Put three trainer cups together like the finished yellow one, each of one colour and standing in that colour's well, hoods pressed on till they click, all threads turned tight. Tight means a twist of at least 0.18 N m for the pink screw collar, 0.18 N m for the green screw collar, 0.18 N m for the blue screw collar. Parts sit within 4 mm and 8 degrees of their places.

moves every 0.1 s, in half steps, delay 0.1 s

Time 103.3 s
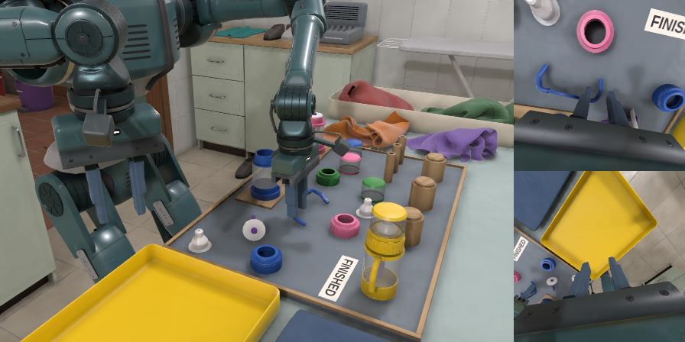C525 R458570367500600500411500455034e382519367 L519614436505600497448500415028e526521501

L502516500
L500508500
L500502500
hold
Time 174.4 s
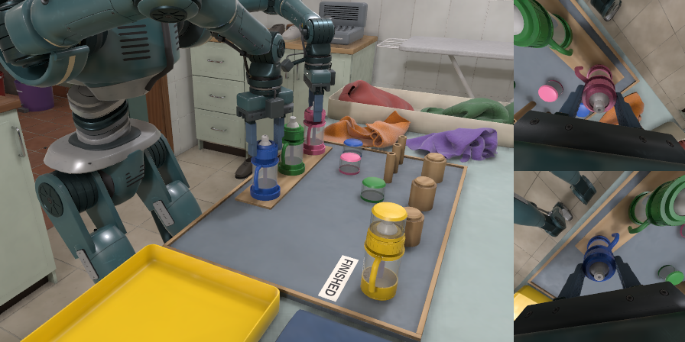C525 R504592467501600500594499534054e471505408 L538594527500600500513500599054e513525597

R500508502500604502514 L500508502500612500500e498498500
R500508500500566500500 L500508502500612500500e500492496
L500510500502604500514e502496500
R500498500502494500500 L500508500502566500500
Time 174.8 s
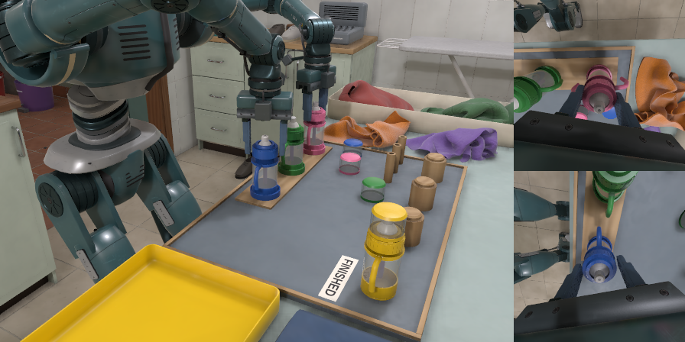C525 R504593467501600499599499485067e471503410 L539594527501600500575500566054e513524597

R500492500502472502500
R500494500500438500500 L500498500500494500500
R500498502500408500500 L500494500500472500500
R500500500500392500500 L500494500500438500500
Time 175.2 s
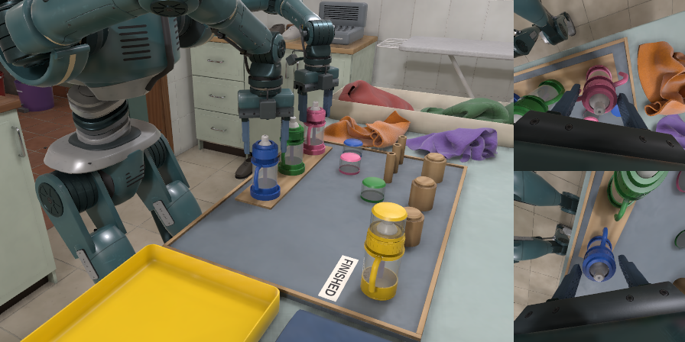C525 R504592467500600500596500528068e471505408 L538595527500600500582500558068e513524597

R500500500500388500500 L500498500498406500500
R500502500500390500500 L500500500498394500500
R500502500500390500500 L500500500500390500500
R500500498500390500500 L500500500500390500500e500498498
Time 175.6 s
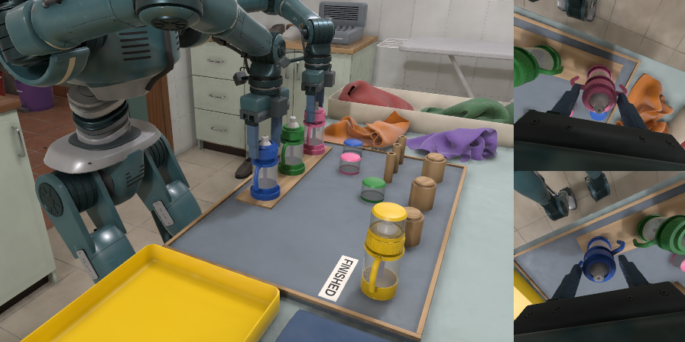C525 R504592467500600500544500590068e471510406 L538594527500600500520500598068e513525597

R498500500500388500500 L500502500500388500500
R500500500500390500500e500508496 L500500500500388500500
R500500500502390500500 L500500502500388500500
R500502500502390500500 L500500500500390500500
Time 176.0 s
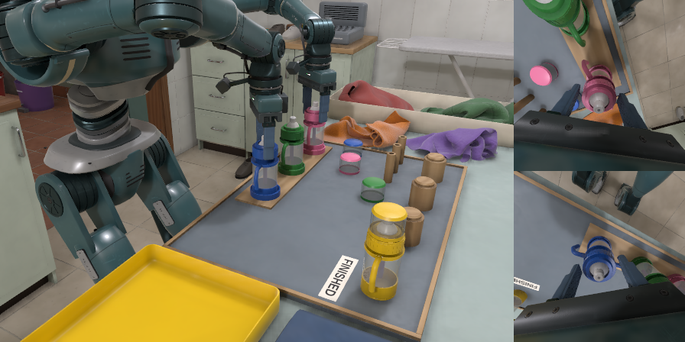C525 R504592467500600500463500593068e471512404 L539594527500600500440500580068e513524597

R500502500500388500500 L500502500498390500500
R500500500500388500500 L500500500498390500500e498498500
R500500502500390500500 L500500500500390500500
R500500500500390500500 L500500500500390500500
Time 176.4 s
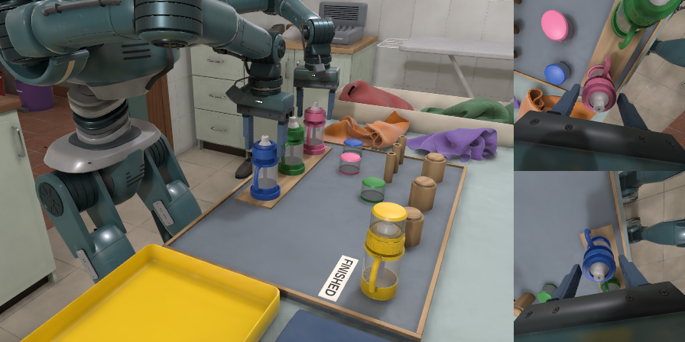C525 R504592467500600500406500534068e471515403 L539594527500600500400500509068e513524597

R500500500500390500500 L500502500500390500500
R500500500500390500500 L500500500500390500500
R500500500500390500500e500506500 L500500500500390500500e500496498
R500500500500388500500 L500500500500388500500
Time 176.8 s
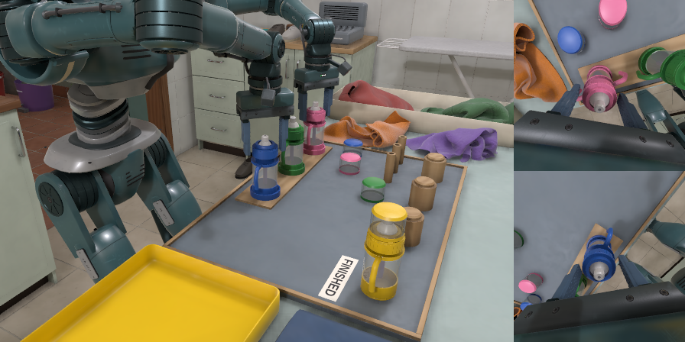C525 R504592467500600500412500453068e471517403 L538595527500600500426500432068e513525597

R500500500500390500500 L500500500500390498500
R500500500500390502500 L500500500500390500500
R500500500500388502500 L500500500500388500500
R500502500502388500500e500502498 L500500500500388500500e498496498
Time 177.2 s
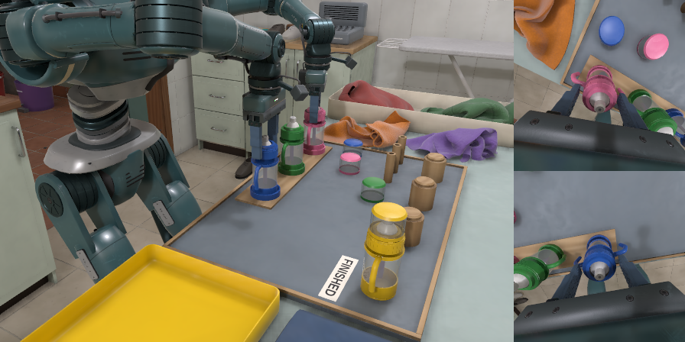C525 R504592467500600500465500406068e471518402 L539594527500600500490500401068e513525597

R500502500502388500500 L500500500500388500500
R500500500500390500500 L500500500500388500500
R500500500500398500477 L500502500500388500500
R500500500500434500500 L500500500500390500500
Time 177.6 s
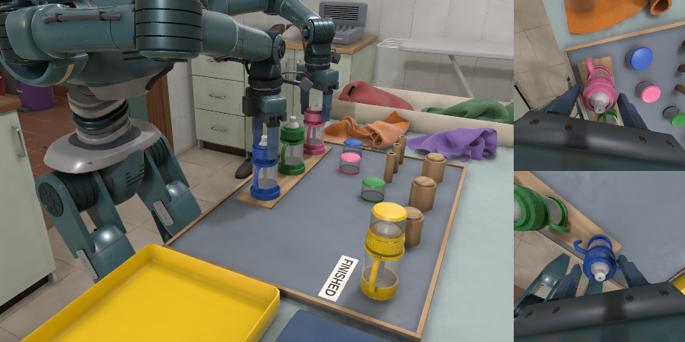C525 R504592467500600500553500415067e471520402 L539594527500600500575500434068e513525597

R500500500 L500500500500396500500
L500500500500436500500
L500500500500478500500
hold
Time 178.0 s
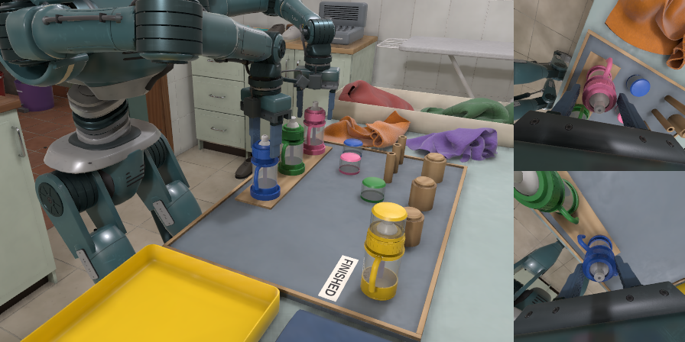C525 R504592467500600500562500421054e471520402 L539594527500600500597500477068e513526597

L500500500500500500477
hold
hold
hold
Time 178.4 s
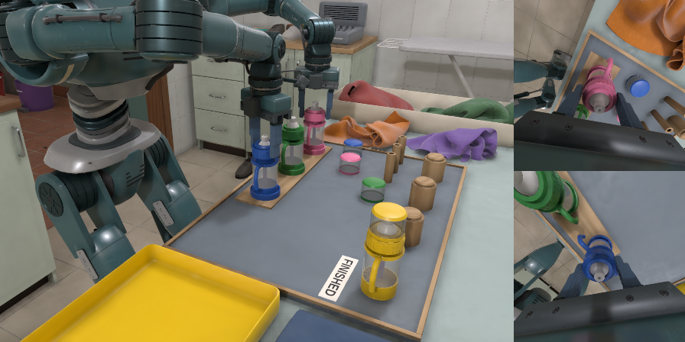C525 R504592467500600500562500421054e471520402 L539594527500600500597500477053e513526597

hold
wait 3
R500504500500510500500 L500504500500512500500e500494498
R500508500500528500500 L500508500500528500500
R500508500500562500500 L500508500500562500500
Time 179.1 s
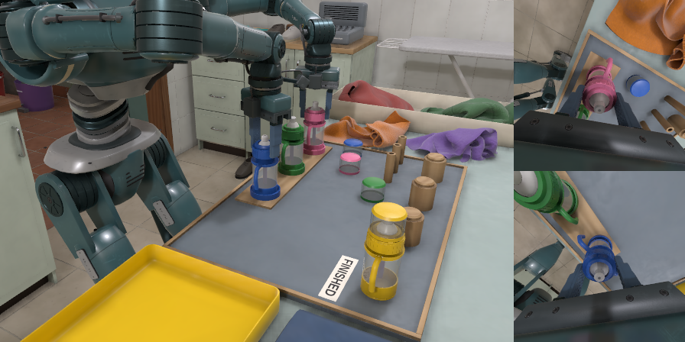C525 R504592467500600500557500418054e471520402 L539594527500600500596500471053e513525597

R500508500500594500500 L500508500500594500500
R500508500500608500500 L500508500500608500500
R500508500500612500500 L500508500500612500500
R500508500500612500500e500492504 L500508500500612500500e502498500
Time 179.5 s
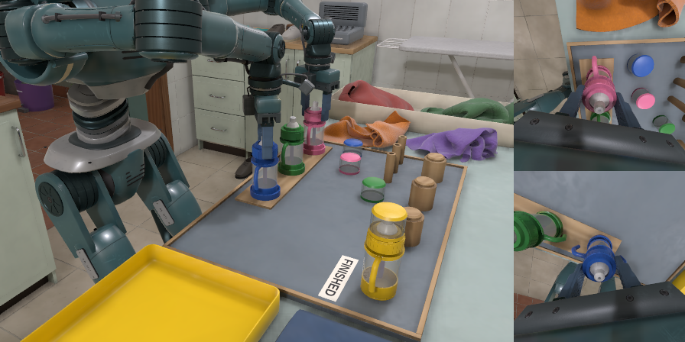C525 R504592467500600500502500400054e471520402 L539594527500600500564500423053e513525597

R500508500500612500500 L500508502500612500500e498492500
R500508500498612500500 L500508502500612500500
R500508498500612502500 L500508502500612502500
R500508498500612502500 L500508502502612502500
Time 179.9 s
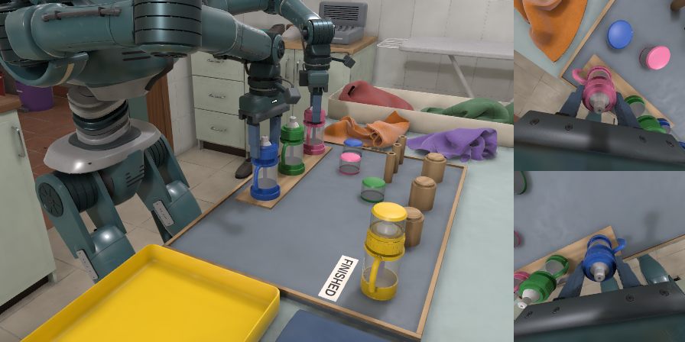C525 R504592467501600500421501439054e471518403 L539595527501600500476500403053e513524597

R500508498500612502500 L500508502502612500500
R498508500498612502500 L500508502500612500500
R498508500498612502500e502490506 L500508502500612500500
R498508500500612502500e502488506 L500508502502612500500e502496498
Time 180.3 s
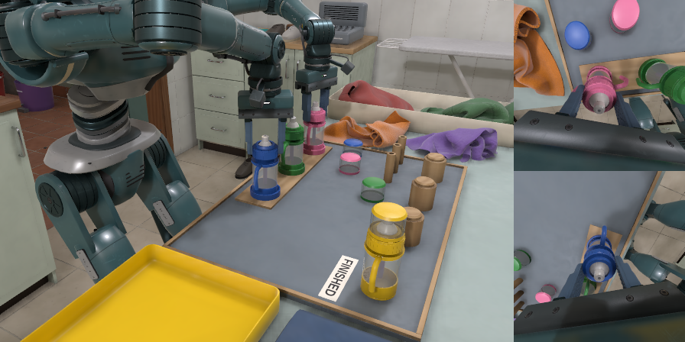C525 R504593467501600500402501518054e471516403 L539595527500600499412500452053e513525597

R498508500500612502500 L500508502502612500500e502496498
R498508500500610502500 L500508502502612500500e502498496
R498508500500612502500 L500508502502614500500
R498508500500612502500 L500508502502612500500
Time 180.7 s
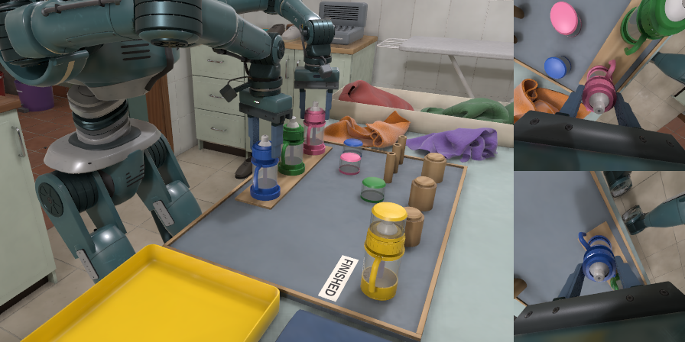C525 R504593467501600500447501585054e471514404 L538595527500600500406500533053e513524597

R498508500500614502500 L502508502502612500500
R498508500502612502500 L502508502500612500500
R498508500502610502500 L502508502500612500500
R500508502500612502500e502486508 L502508502500612500500e500496498
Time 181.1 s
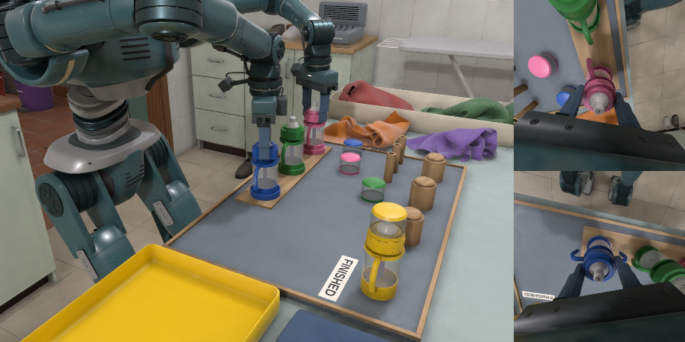C525 R504593467501600500528500596054e471512405 L538595527500600500462500592053e513525597

R500508502500614502500 L502508502500612500500e500494500
R500508500500612500500 L500508502500612498500e500498498
R500508500500610500500 L500508500502612498500
R500508500500612500500 L502508500502612500500
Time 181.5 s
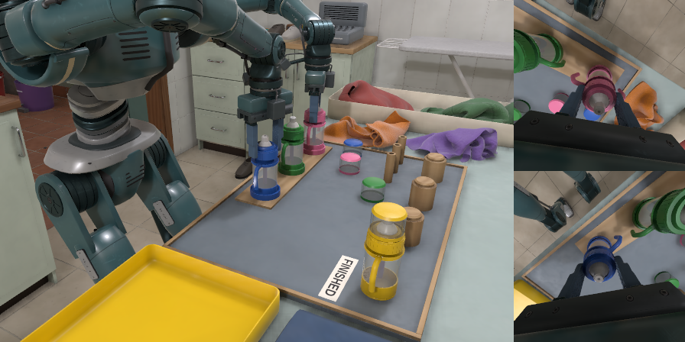C525 R504593467500600500590500544054e471508407 L538595527501600500543500590053e513524597

R500508500500604500514 L502508502500604502515
R500508500500566500500 L500508502500566500500
R500502500500524500500 L500506500500526498500
hold
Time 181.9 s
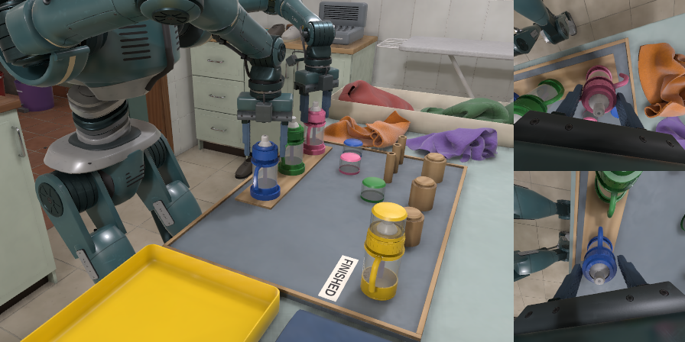C525 R504594467500600500599500485068e471507408 L539596527500600500586500550068e513525597

hold
R502496500500488500500 L500498500
R502494500500472500500 L500492502
R500496500500438500500 L500482500
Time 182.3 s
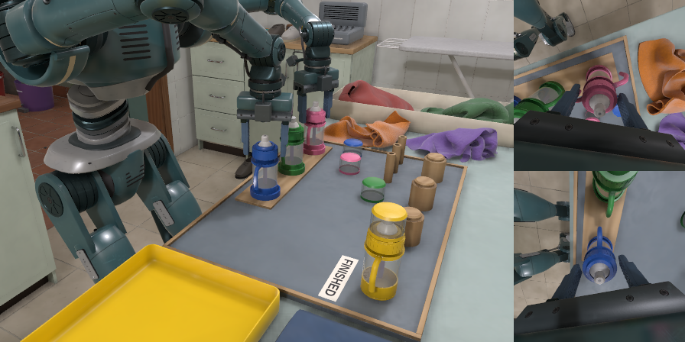C525 R504593467500600500600500491068e471507408 L538596527501600500587500549068e513524597

R498500500500406500500 L500470500
R500500500502392500500 L500452500
R500500500502390500500 L500436500
R500500500500390500500 L500426500
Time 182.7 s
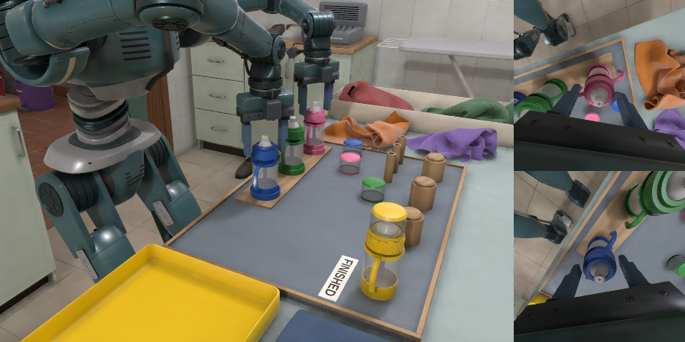C525 R504593467500600500583500556068e471510405 L538587527501600500587499549068e512523598

R500500500500390500500 L500424500
R500500500500390500500e500506498 L500438500
R500502500500388500500 L500458500
R500502500500388500500 L500480500
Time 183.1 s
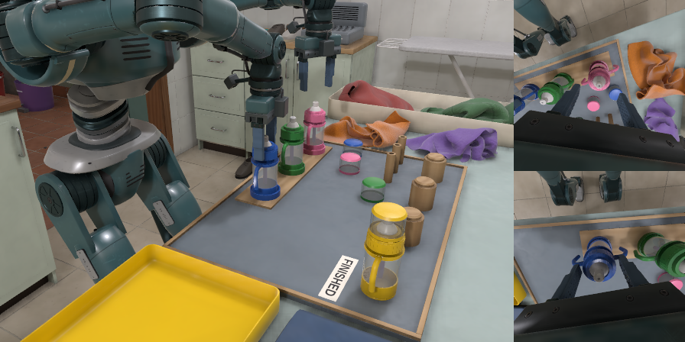C525 R504593467500600500514500599068e471512405 L538572527501600500587499549068e511521598

R500500500502390500500 L502494500
R500500500502390500500
R500500500500390500500 L500500500
R500500500500388500500
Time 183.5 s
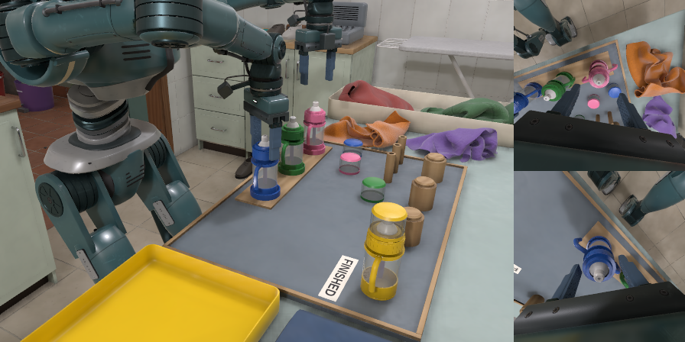C525 R504593467500600500436500577068e471515403 L539570527501600500587500549068e511521598

R500500500500388500500
R500502500502390500500e500502500
R500502500502390500500 Le500494498
R500500500500388500500
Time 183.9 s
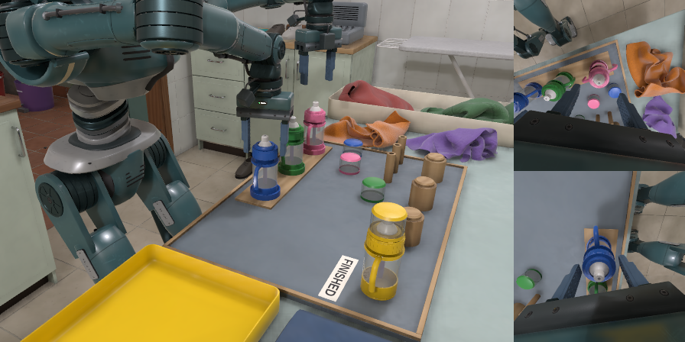C525 R504593467500600500400500504068e471516403 L538571527501600500587500549068e511521598

R500500500500388500500
R500500500500390500500
R500500500500390500500
R500500500500390500500
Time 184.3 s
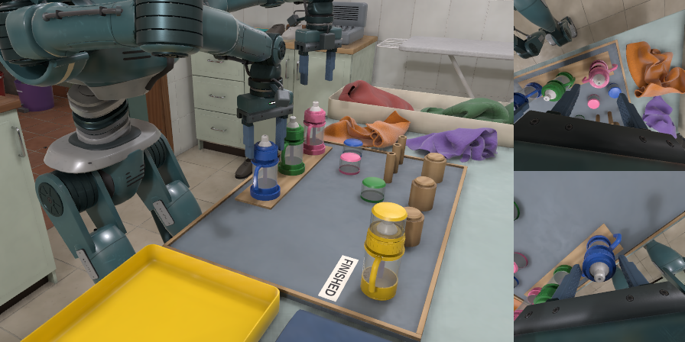C525 R504593467500600500430500428068e471519402 L538571527501600500587499549068e511520598

R500500500500390500500
R500500500500388500500
R500500500500390500500
R500500500500388500500
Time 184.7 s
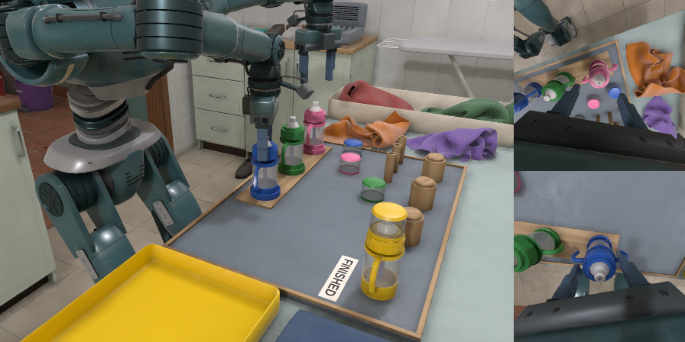C525 R504593467500600500506500400068e471520402 L538571527501600500587499549068e511520598

R500500500500396500500
R500500500500436500500
R500500500500478500500
hold
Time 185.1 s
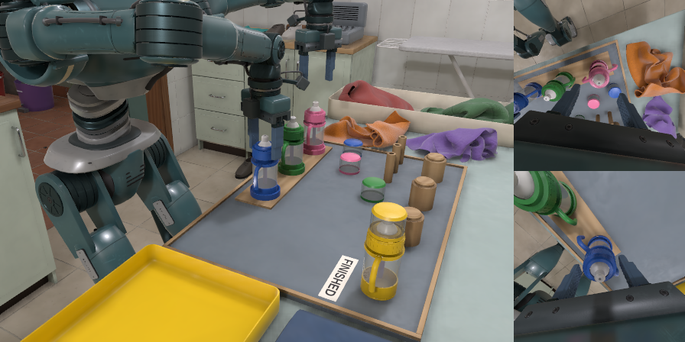C525 R504593467501600500561500420068e471521402 L538571527501600500587499549068e511520598

R500500500500500500476
hold
hold
hold
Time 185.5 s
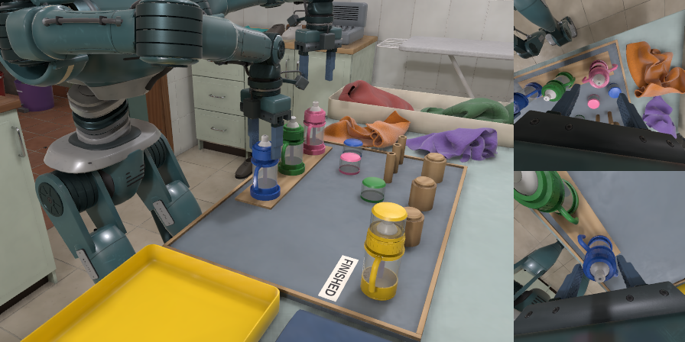C525 R504593467501600500562500422058e471521402 L538571527501600500587499549068e511520598

hold
hold
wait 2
R500504500500510500500
R500508500500528500500
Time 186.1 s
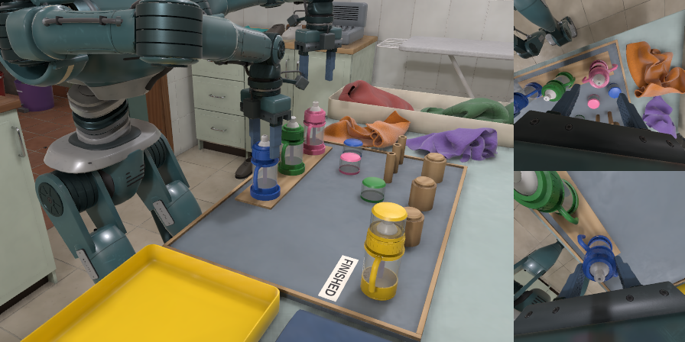C525 R504593467501600500561500421054e471521402 L538571527501600500587499549068e511520598

R500508500500562500500e502496504
R500508500500594500500e502496504
R500508500500608500500e502496504
R500508500500612500500
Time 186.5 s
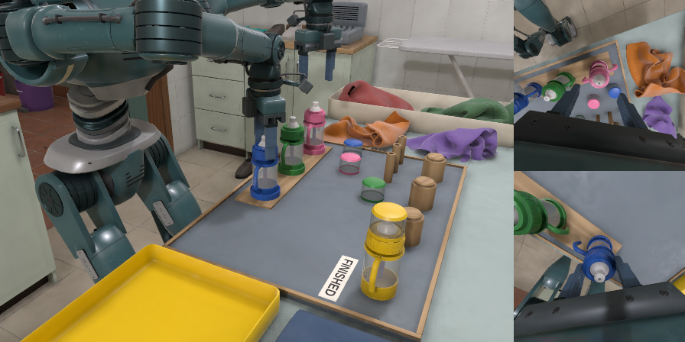C525 R504593467500600500513500401054e471520402 L538571527501600500587499549068e511520598

R500508500500612500500
R500508500500612502500
R500508500500612502500
R498508500500612500500
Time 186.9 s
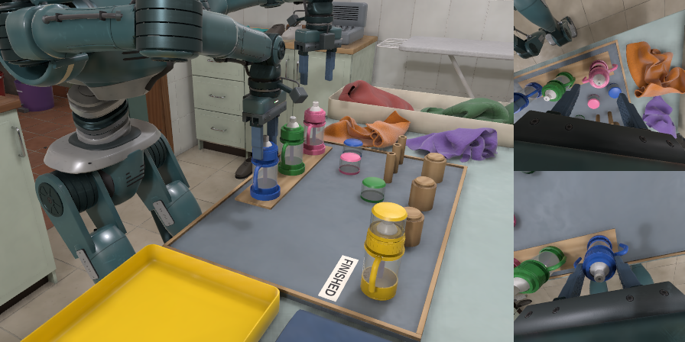C525 R504593467500600500435500424054e471519402 L538570527501600500587499549068e511520598

R498508500500612500500e500492502
R498508500500612500500
R498508500500612502500
R498508500500612502500
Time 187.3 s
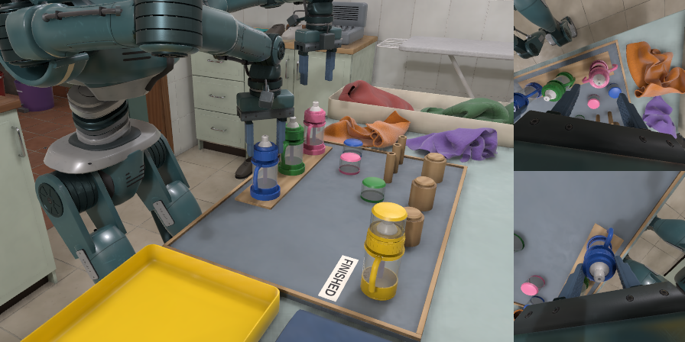C525 R504593467501600500400501497054e471517403 L538571527501600500587499549068e511521598

R498508500500612502500
R498508500500612502500
R498508500500612500500
R498508500500612500500e500490502
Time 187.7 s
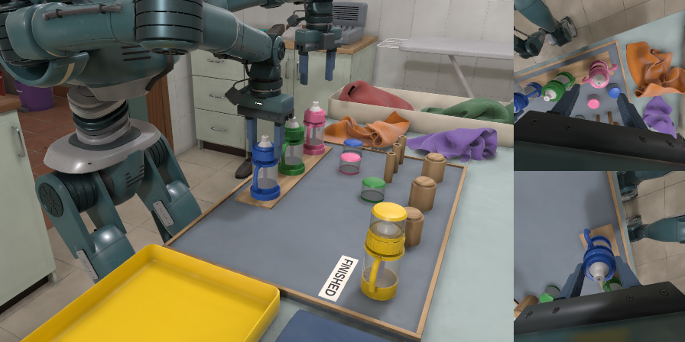C525 R504593467501600500431501572054e471516403 L538570527501600500587499549068e511521598

R498508500500612502500e502490506
R500508500500612502500e502490506
R498508500500612500500e502492506
R498508500500612500500
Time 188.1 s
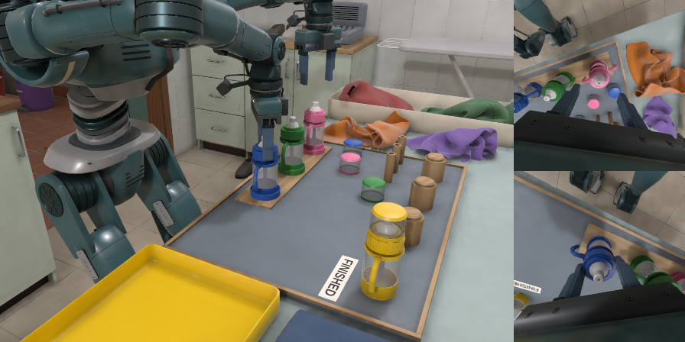C525 R504593467500600500497500600054e471514404 L538570527501600500587499549068e511520598

R498508500500612500500
R500508500500612500500
R500508500500614500500
R500508500500614500500
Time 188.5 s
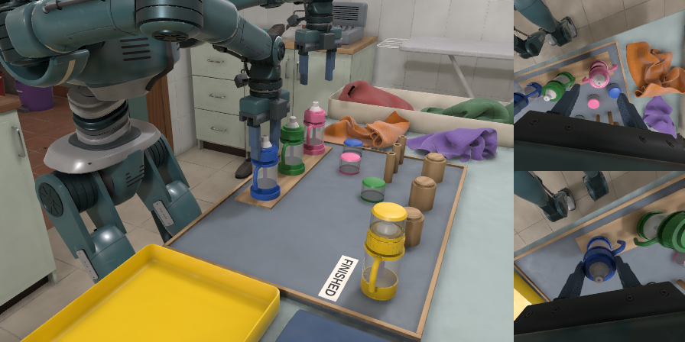C525 R504593467500600500572500570054e471512405 L538570527501600500587499549068e511520598

R500508500500612500500
R500508500500604500514
R500508500500566500500
R500504500500524500500
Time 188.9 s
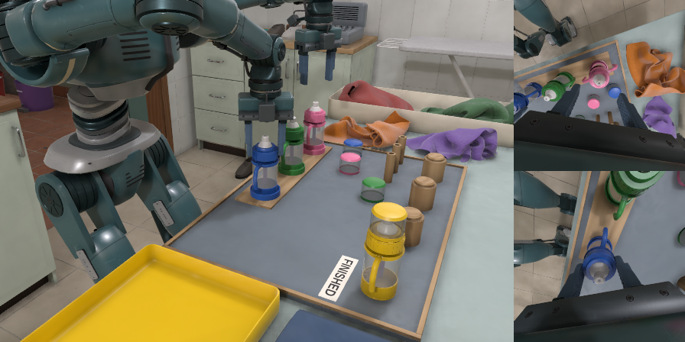C525 R504594467500600500599500489064e471510406 L538571527501600500587499549068e511521598

hold
hold
R500496500
R500488500
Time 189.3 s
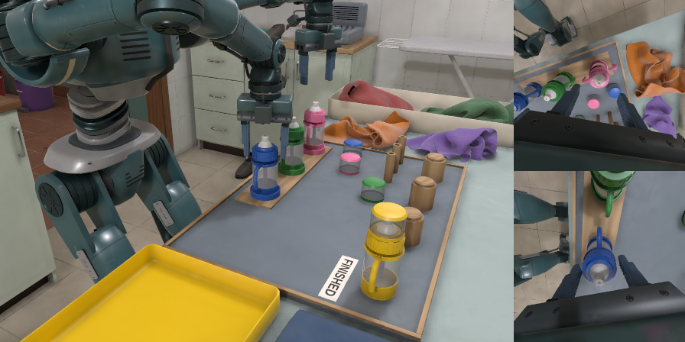C525 R504595467500600500599500484068e471510406 L538570527501600500587499549068e511520598

R500474500
R500456500
R500430500e484456497
R500408500
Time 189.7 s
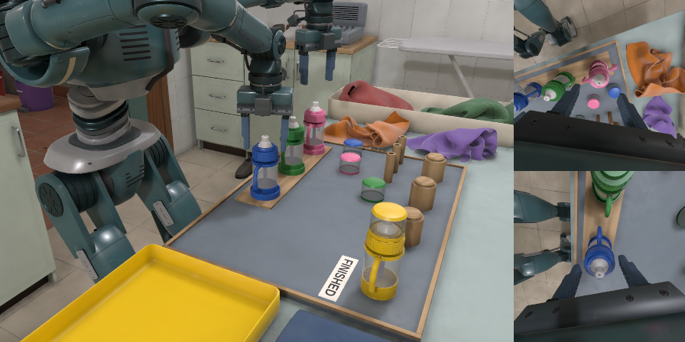C525 R504589467500600500599500485068e470507406 L538570527501600500587499549068e511520598

R500416500
R500438500
R500466500
hold
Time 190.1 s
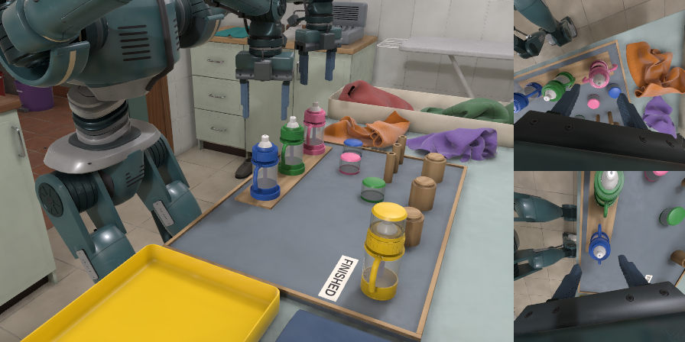C525 R504572467500600500599500485068e466498405 L538570527501600500587499549068e511521598

hold
hold
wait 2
B499503500
B496508500
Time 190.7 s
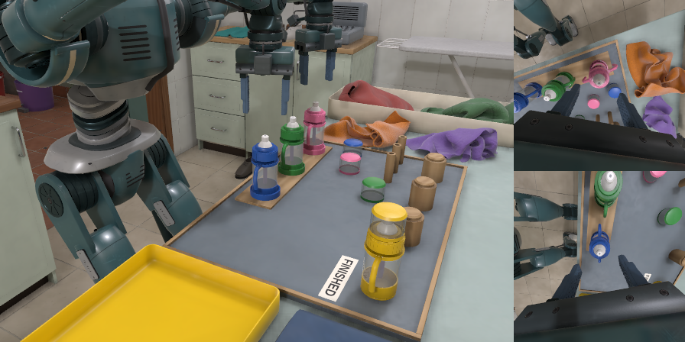C525 R504570467500600500599500485068e466497405 L539570528501600500587499549068e511521598

B493513500
B490518500
B488523500
B486528500
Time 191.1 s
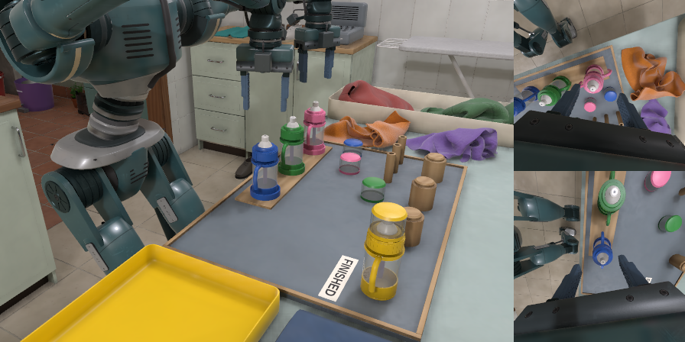C525 R504570476500600500599500485068e466497414 L539570536501600500587499549068e512521607

B484531500
B482533500
B482534500
B482536500
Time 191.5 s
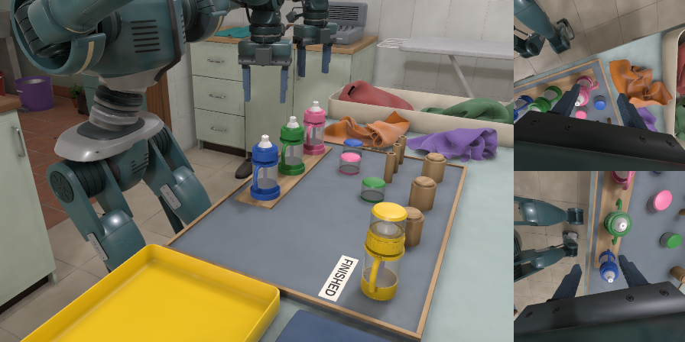C525 R505570492500600500599500485068e466497430 L539570552501600500587499549068e512521623

B481536500
B482535501
B483533501
B484530500
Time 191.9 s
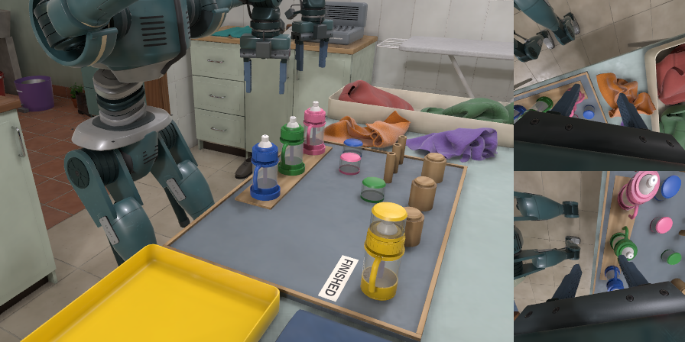C525 R505570510500600500599500485068e467497447 L539570570501600500587500550068e512521641

B485528500
B488524500
B490519500
B493514500
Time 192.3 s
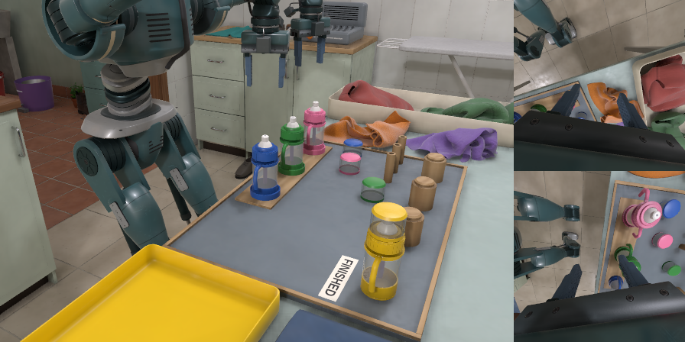C525 R506570522500600500599500485068e467497460 L540571582501600500587500550068e513521653

R500500498 B496508500
B498503500
hold
hold
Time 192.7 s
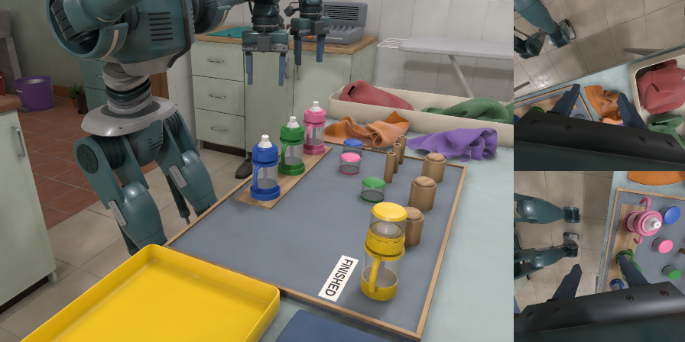C525 R506570524500600500599500485068e467497462 L540571585501600500587500550068e513521655

hold
hold
R499494480500492500504 L488506491496496504500
R498490454500484500500 L473512481490490510500
R497500424500476500500 L457518466485484515500
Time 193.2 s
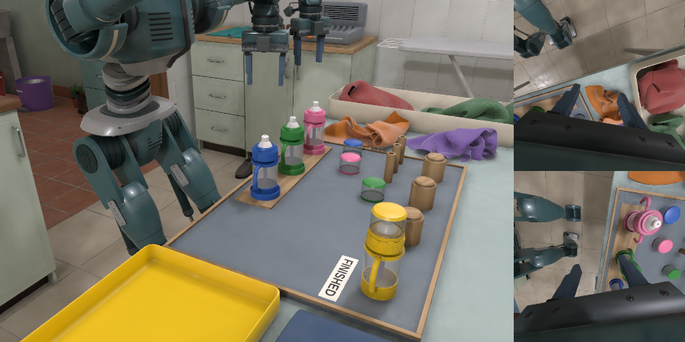C525 R505570521500600500599500489072e465497458 L538571583499600497586503551068e512521655

R494512402500470500500 L448522458483480521500
R495518392500466500500 L444520454481478523500
R495518392500464500500 L444518452481478523500
R495518392500464500500 L444516452481478523500
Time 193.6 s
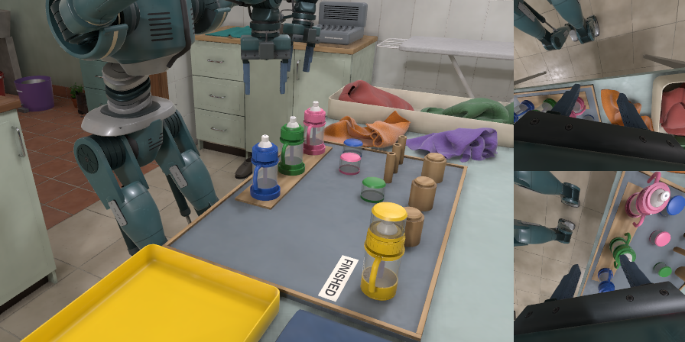C525 R505572500500600500599500512072e454502443 L527576574485597483575522562068e513523655

R495518390500466500500 L446512450483478525500
R495520392500466500500 L448508448483478525500
R497520396498466500500 L450506446483476525500
R495524422498474500500 L454506446483476525500
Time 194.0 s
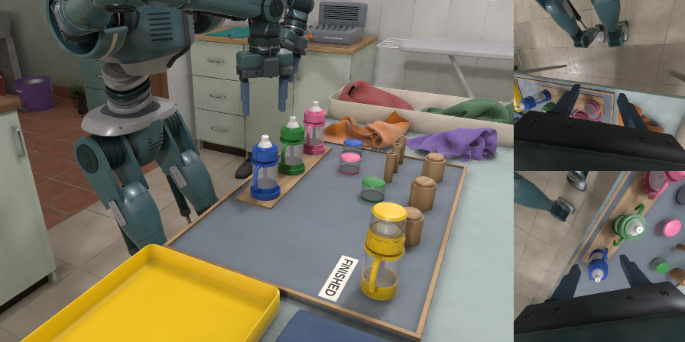C525 R504576476500600501593500537072e442508432 L515578562472590467557543569068e514524654

R496526450500474500500 L456504446485478525500e513498487
R501516478500444500500 L458502444485478525500e515494487
R500506494500410500500e498504498 L462500442485476525500
R500500500500394500500 L466498444485476525500
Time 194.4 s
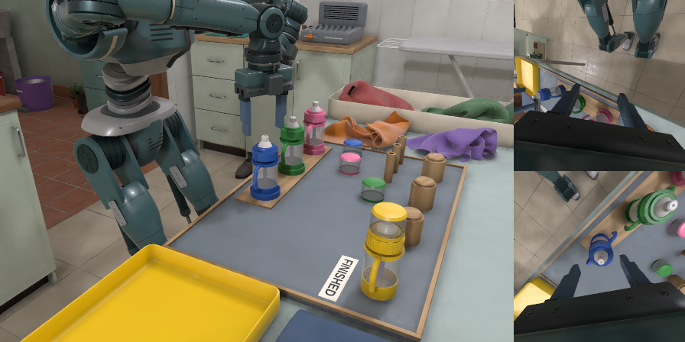C525 R504580466500600500580500560072e439511430 L507579552463580453538559572068e517523651

R500498500500388500500 L466498444485476525500
R500500500500390500500 L470498443487476525500
R500500500500388500500 L475498441487476525500
R502500500502388500500e502504500 L477498441487474525500
